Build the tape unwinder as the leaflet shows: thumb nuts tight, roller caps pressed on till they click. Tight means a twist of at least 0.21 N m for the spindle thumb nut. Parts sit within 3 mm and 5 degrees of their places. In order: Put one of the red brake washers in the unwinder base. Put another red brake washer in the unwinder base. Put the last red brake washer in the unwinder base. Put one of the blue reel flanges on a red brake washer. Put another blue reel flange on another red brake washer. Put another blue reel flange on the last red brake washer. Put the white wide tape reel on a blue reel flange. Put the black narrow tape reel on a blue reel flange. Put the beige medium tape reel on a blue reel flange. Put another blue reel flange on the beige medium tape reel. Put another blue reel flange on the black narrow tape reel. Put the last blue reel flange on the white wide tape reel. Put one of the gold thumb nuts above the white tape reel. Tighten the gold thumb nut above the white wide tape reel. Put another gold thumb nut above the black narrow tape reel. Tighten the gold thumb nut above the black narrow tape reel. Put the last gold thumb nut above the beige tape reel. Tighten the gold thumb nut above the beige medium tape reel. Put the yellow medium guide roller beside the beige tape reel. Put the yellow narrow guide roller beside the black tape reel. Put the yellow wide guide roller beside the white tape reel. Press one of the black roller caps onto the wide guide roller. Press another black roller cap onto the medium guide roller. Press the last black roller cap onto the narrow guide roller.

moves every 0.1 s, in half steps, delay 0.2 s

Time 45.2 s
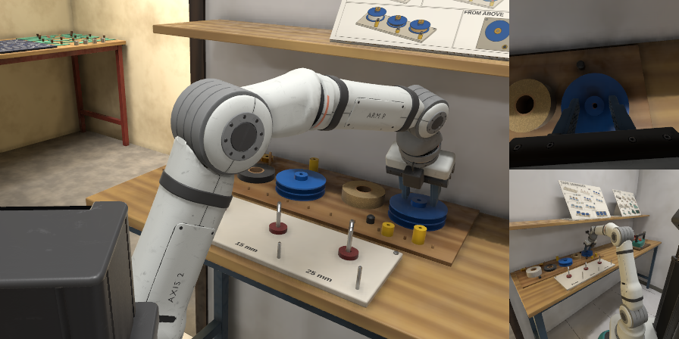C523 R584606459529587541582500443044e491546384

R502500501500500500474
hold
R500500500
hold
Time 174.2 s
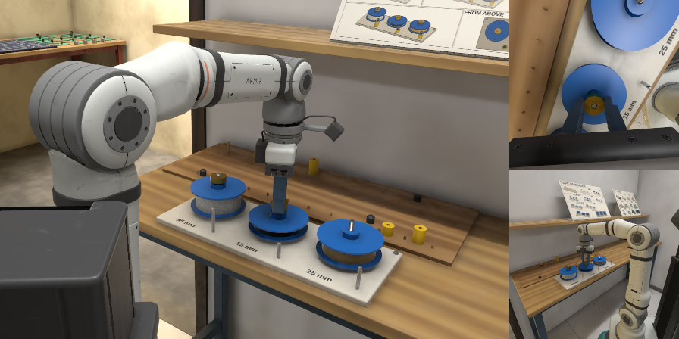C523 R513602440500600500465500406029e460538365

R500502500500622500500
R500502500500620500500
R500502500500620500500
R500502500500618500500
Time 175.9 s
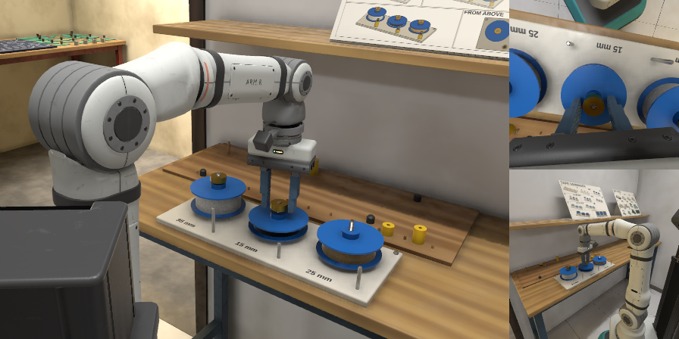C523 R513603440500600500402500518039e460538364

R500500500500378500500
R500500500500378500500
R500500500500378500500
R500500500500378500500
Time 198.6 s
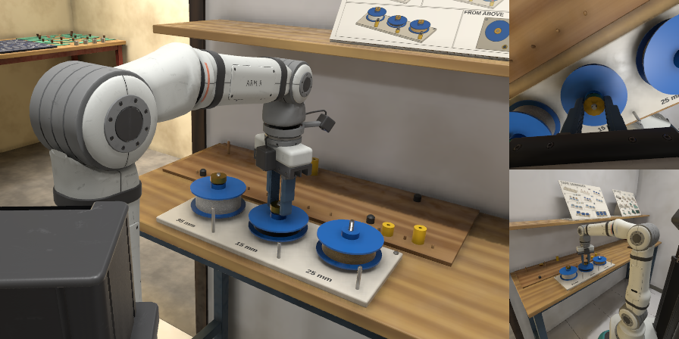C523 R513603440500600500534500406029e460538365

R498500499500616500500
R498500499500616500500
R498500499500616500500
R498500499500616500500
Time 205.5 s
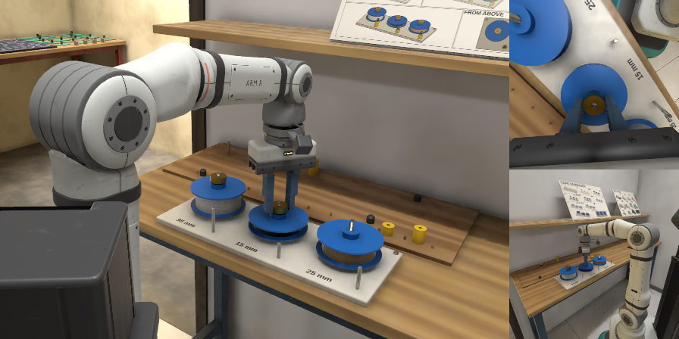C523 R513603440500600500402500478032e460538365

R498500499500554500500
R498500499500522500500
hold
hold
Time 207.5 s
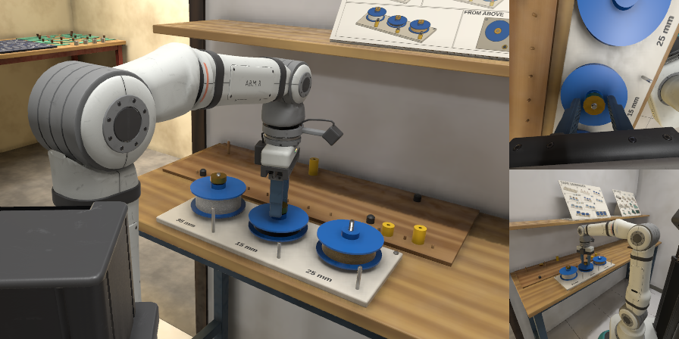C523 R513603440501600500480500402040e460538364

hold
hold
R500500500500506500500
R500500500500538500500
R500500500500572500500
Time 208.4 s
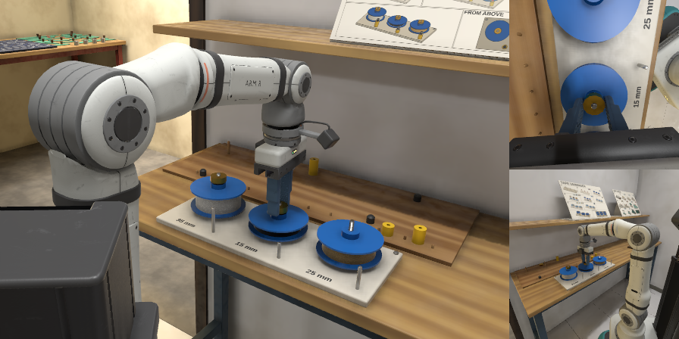C523 R513604440500600500437500422031e460538365

R500500500500554500500
R500500500500522500500
hold
hold
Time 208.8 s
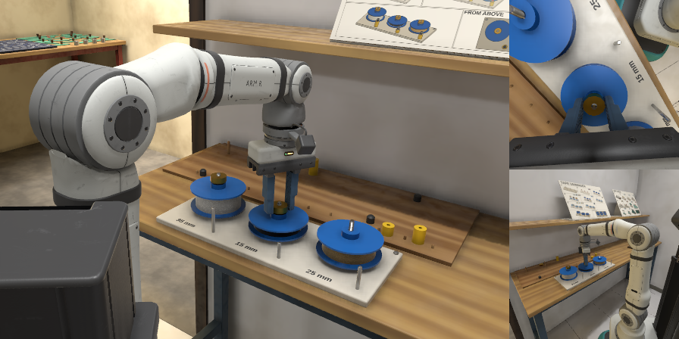C523 R513604440500600500408500460031e460538365

R500500500500502500510
R500500500500502500508
hold
hold
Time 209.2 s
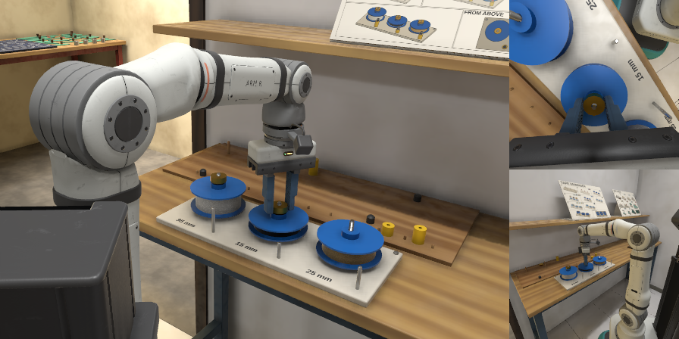C523 R513604440500600500408500461039e460538365

R500498500500492500500
R500498500500452500500
R500500500500408500500
R500500500500386500500
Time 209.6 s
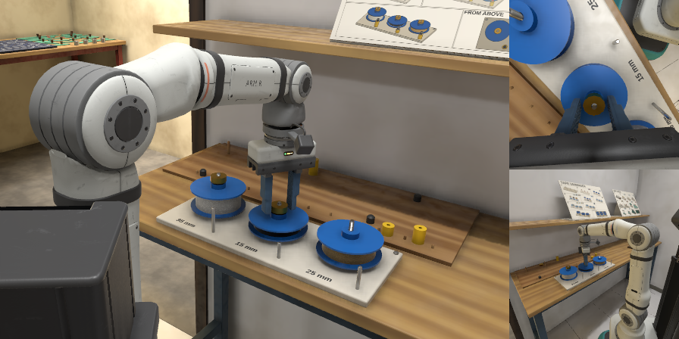C523 R513603440500600500414500449039e460538365

R500500500500380500500
R500500500500380500500
R500500500500384500500
R500500500500400500500
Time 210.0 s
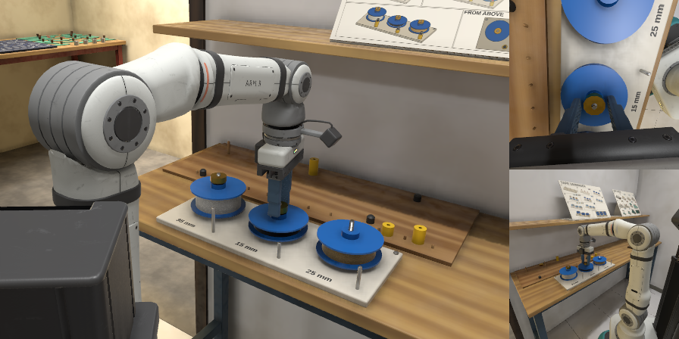C523 R513604440501600500482500402039e460538364

R500500500500422500480
R500500500500456500500
hold
hold
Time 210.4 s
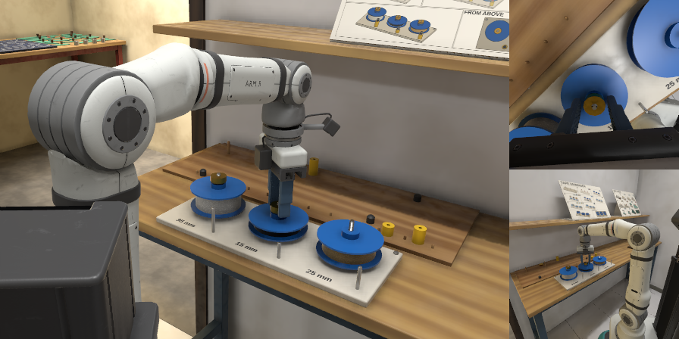C523 R513604440500600501538500407035e460538364

R500498500500500500500
hold
R500500500500506500500
R500500500500536500500
R500500500500570500500
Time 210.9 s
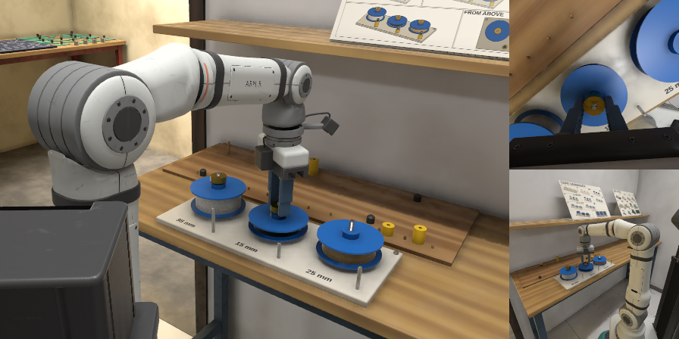C523 R513604440500600501538500407031e460538364

R500500500499588502500
R500500500499592502500
R500500500500590500500
R500500500500584500500
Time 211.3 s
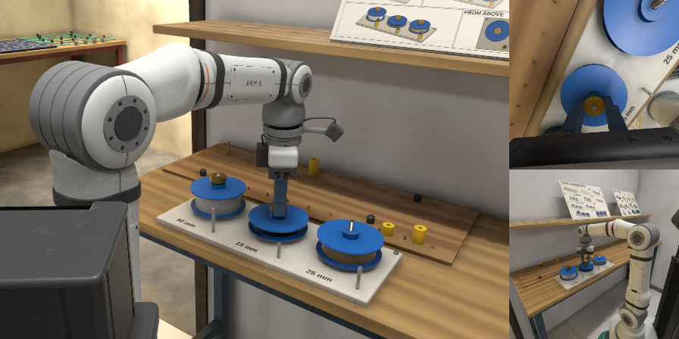C523 R513604440500600500482500402030e460538365

R498500499500556500500
hold
hold
hold
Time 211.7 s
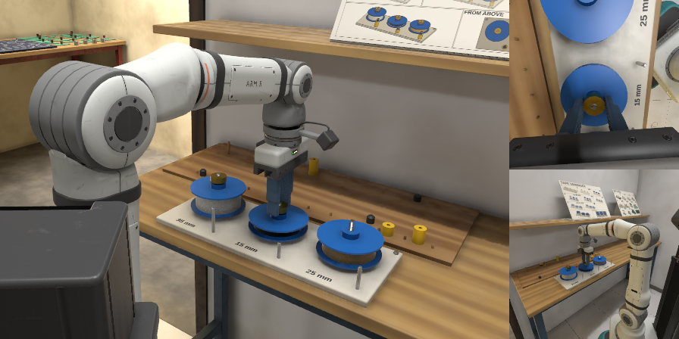C523 R513604440500600500445500417031e460538364

R500500500500536500500
R500500500500574500500
R500500500500590500500
R500500500500590500500
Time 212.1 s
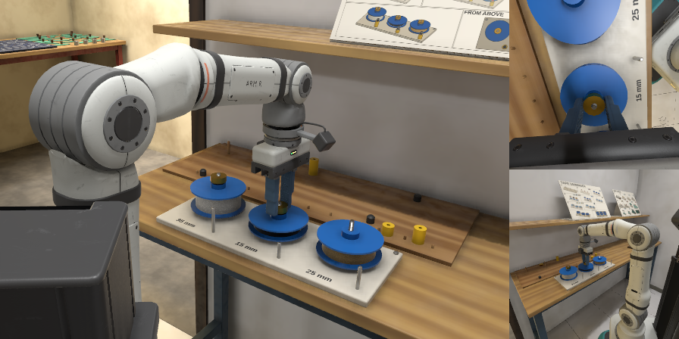C523 R513604440500600500425500434030e460538365

R501500498500590500500
R501500498500584500500
R500500500500554500500
R500500500501522498500
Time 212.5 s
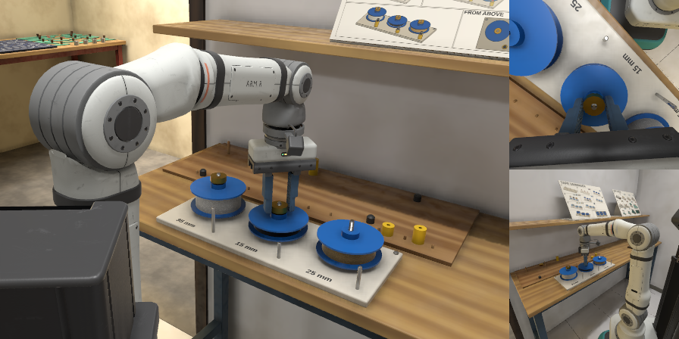C523 R513604440500600500400500491031e460538365

R500500500500504500500
hold
R498498499500498500510
hold
hold
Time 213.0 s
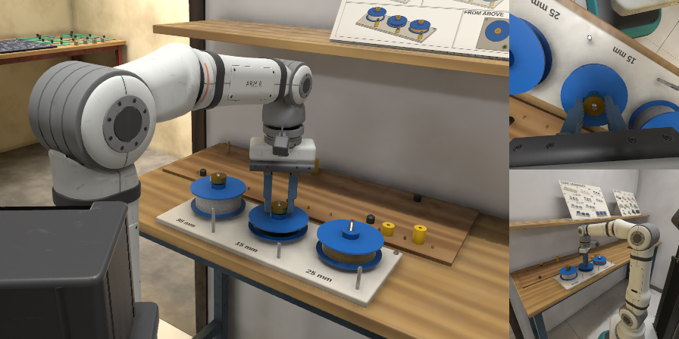C523 R513604440500600500400500501030e460538364

hold
R502500501500492500500
R502500501500452500500
R500500500500408500500
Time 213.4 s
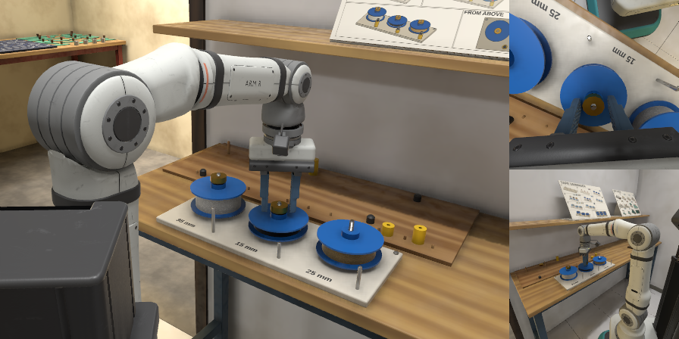C523 R513604440500600500400500498040e460538364

R498500499500386500500
R500500500500380500500
R500500500500380500500
R500500500500384500500
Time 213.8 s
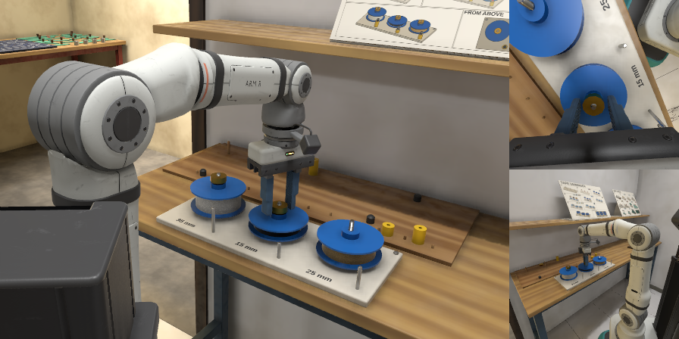C523 R513604440500600500428501430040e460538364

R500500500500400500500
R500500500500422500480
R500500500500456500500
hold
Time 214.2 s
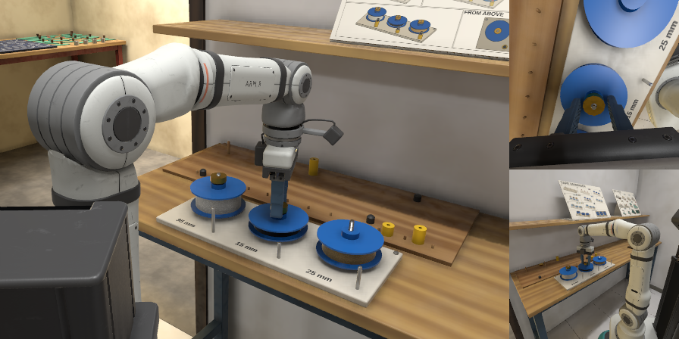C523 R513604440500600501493501400040e460538364

hold
hold
hold
R500500500500506500500
R500500500500536500500
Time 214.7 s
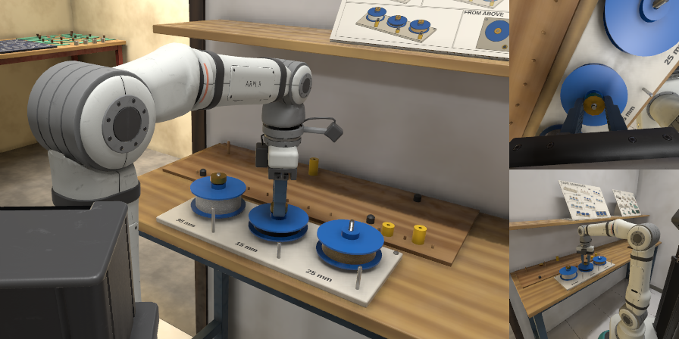C523 R513604440500600501499501400030e460538364

R500500500500568500500
R500500500500586500500
R500500500500592500500
R500500500500592500500
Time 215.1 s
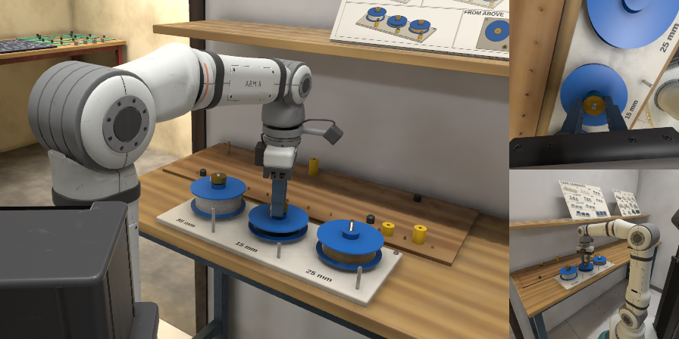C523 R513604440500600500468500405031e460538364

R501500498500586500500
R501500498500556500500
hold
hold
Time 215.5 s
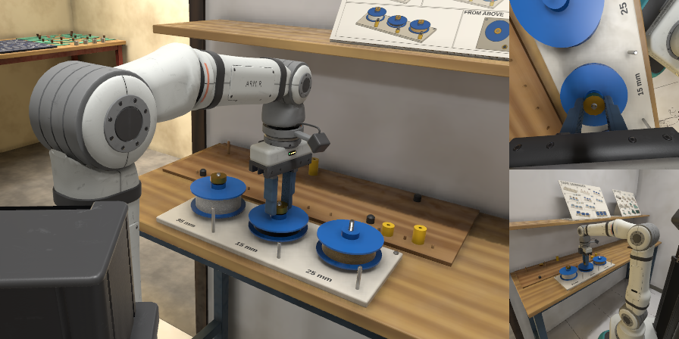C523 R513604440500600500419500442030e460538364

hold
R500500500500502500510
hold
hold
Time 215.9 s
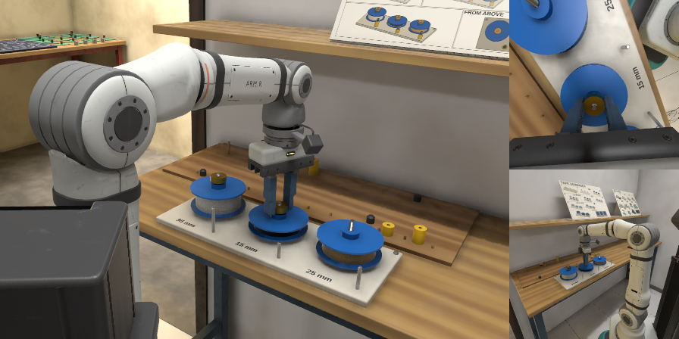C523 R513604440500600500417500445030e460538364

hold
R500498500500474500500
R500498500500428500500
R500500500500394500500
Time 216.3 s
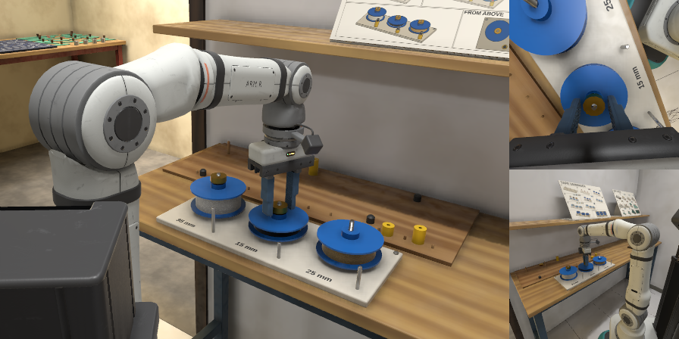C523 R513604440500600500420500440040e460538364

R500500500500382500500
R500500500500380500500
R500500500500380500500
R500500500500392500500
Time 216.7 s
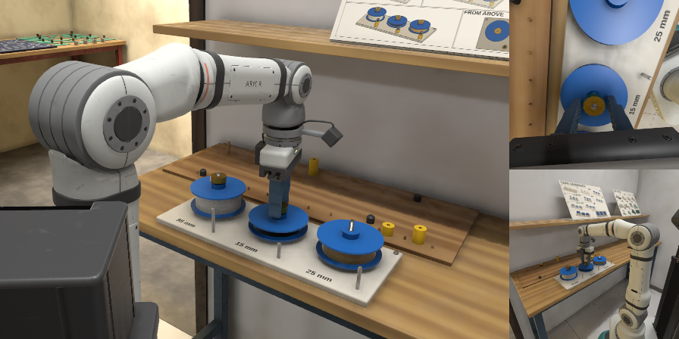C523 R513604440500600500489500401040e460538364

R500500500500410500500
R500500500500438500480
R500500500500472500500
hold
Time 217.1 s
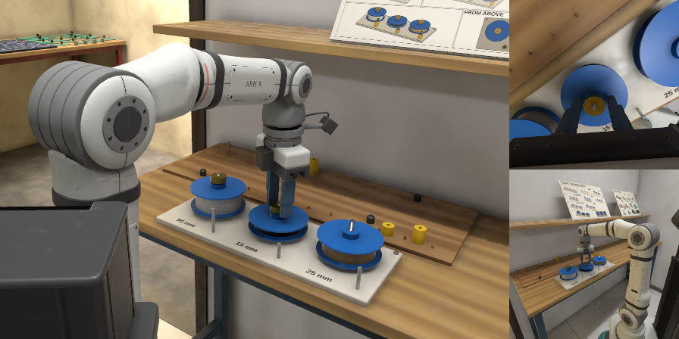C523 R513604440500600501552500415040e460538364

hold
hold
hold
R500498500500520500500
R500498500500554500500
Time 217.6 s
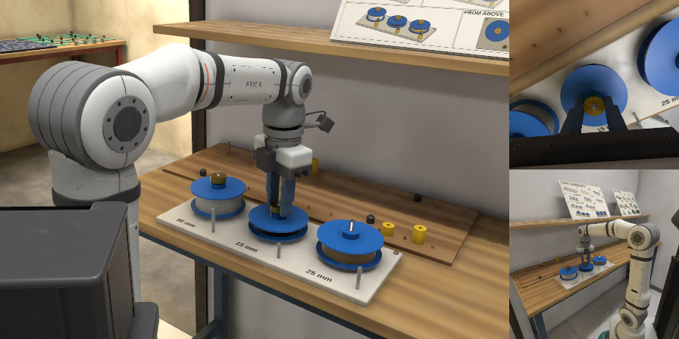C523 R513604440500600501555500416030e460538364

R500500500500582500500
R500500500500592500500
R500500500500592500500
R500500500500592500500
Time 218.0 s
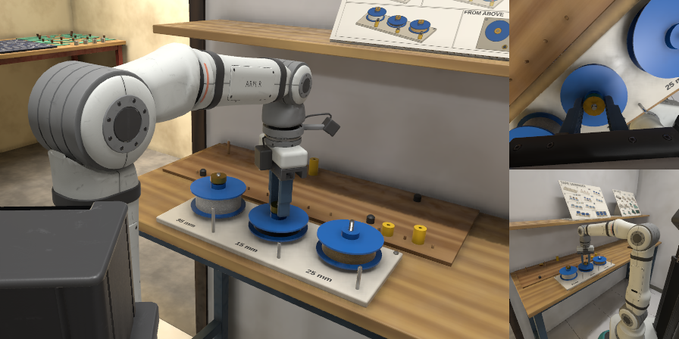C523 R513604440500600500517500401031e460538364

R500500500500572500500
R500500500500536500500
hold
hold
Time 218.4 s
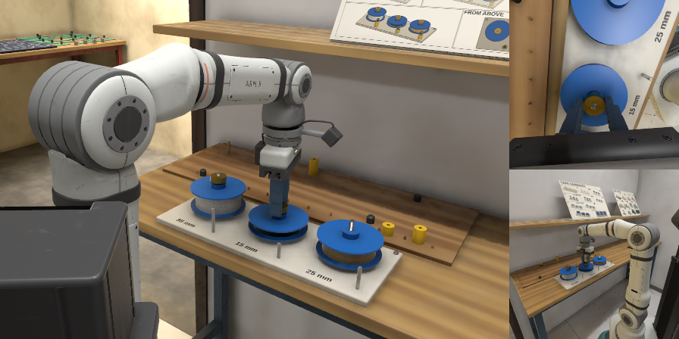C523 R513604440500600500462500407032e460538364

R500500500500538500500
R500500500500574500500
R500500500500590500500
R500500500500590500500
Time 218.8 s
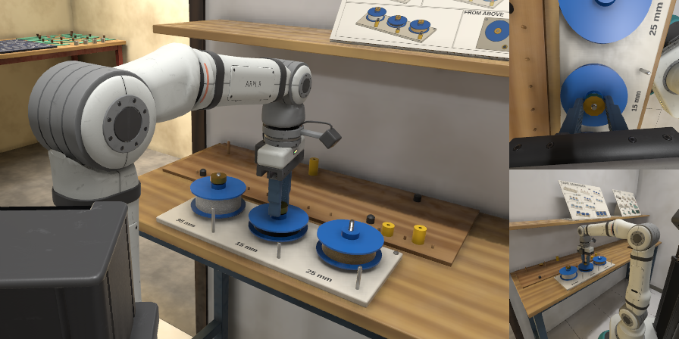C523 R513604440500600500446500416032e460538364

R500500500500590500500
R500500500500586500500
R500500500500556500500
hold
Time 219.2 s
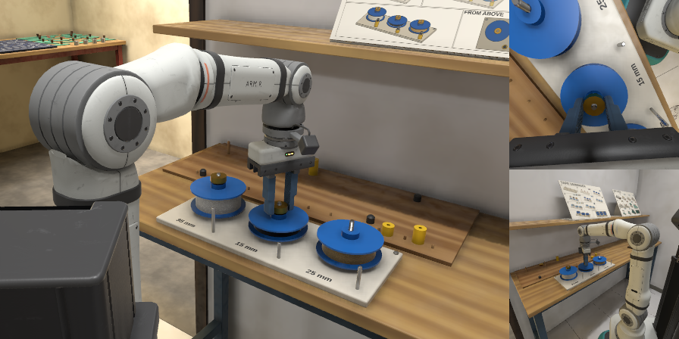C523 R513604440500600500406500466032e460538365

hold
hold
R498500499500500500510
R498500499500500500508
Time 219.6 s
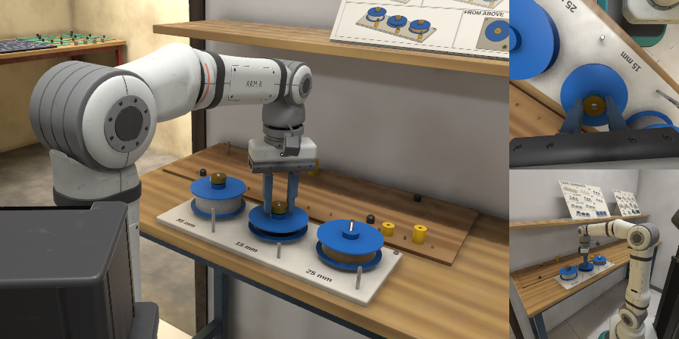C523 R513604440500600500402500482031e460538365

hold
hold
R502498501500474500500
R502498499500428500500
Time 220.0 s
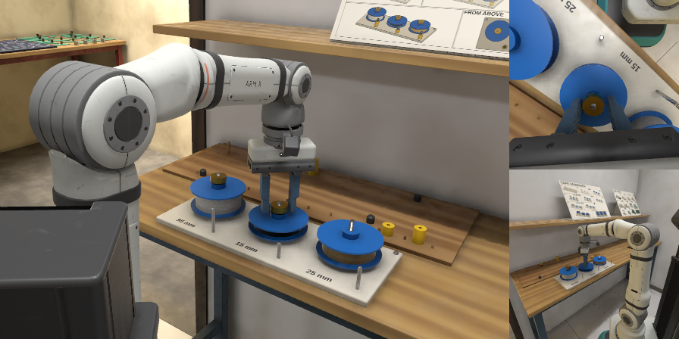C523 R513604440500600500402500482039e460538364

R501500498500394500500
R498500499500382500500
R499500502500382500500
R500500500500382500500
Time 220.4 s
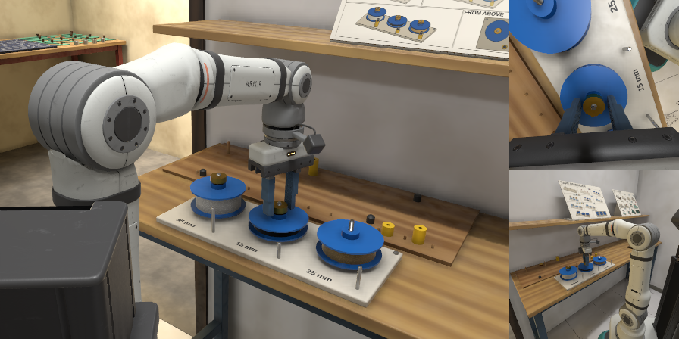C523 R513604440500600500434500425039e460538364

R500500500500390500500
R500500500500408500500
R500500500500440500480
R500500500500472500500
